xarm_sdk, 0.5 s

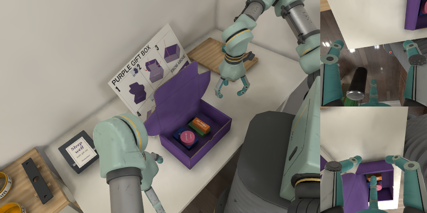R 335 -201 141, 0 1 -100, -50 87 0, 64, tips 0 -40 146, 35 19 146, -35 20 146. L 418 286 237, 0 0 -100, 0 -100 0, 142, tips 0 82 147, 71 -41 147, -71 -41 147. Base. Camera 225 422 798, 38 -53 -76, -89 -45 -13
right.set_servo_cartesian([334.7, -201.4, 141.5, 179.8, 0.3, -150.1])
right.set_gripper_position(384)
right.move_thumb(0.0, -40.0, 146.3)
right.move_index(34.7, 19.4, 146.1)
right.move_middle(-35.2, 19.9, 146.1)
left.set_servo_cartesian([417.9, 286.3, 236.8, 179.9, 0.1, 0.0])
left.set_gripper_position(850)
left.move_thumb(0.0, 82.0, 146.6)
left.move_index(71.1, -41.1, 146.5)
left.move_middle(-71.1, -41.0, 146.5)
base.move(0.0, 0.0, 0.0)

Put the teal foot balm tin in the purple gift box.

right.set_servo_cartesian([369.4, -326.2, 134.1, 180.0, 0.0, -145.7])
right.set_gripper_position(386)
right.move_thumb(0.0, -40.2, 146.3)
right.move_index(34.9, 19.0, 146.1)
right.move_middle(-34.7, 19.4, 146.1)
left.set_servo_cartesian([418.0, 285.7, 237.0, 180.0, 0.1, 0.0])
